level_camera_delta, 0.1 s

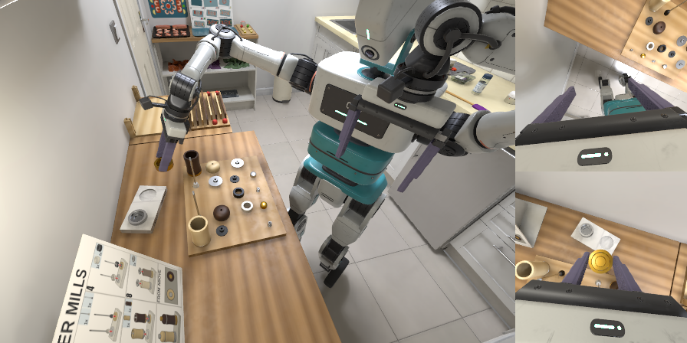R -288 532 560, -40 90 -16, -38 0 92, 57. L 250 337 354, 0 100 0, -73 0 69, 128. Base. Camera 719, 3 71 70, 100 -4 0

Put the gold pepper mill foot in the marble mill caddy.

R459533500500506501488 L500500500 B500500500
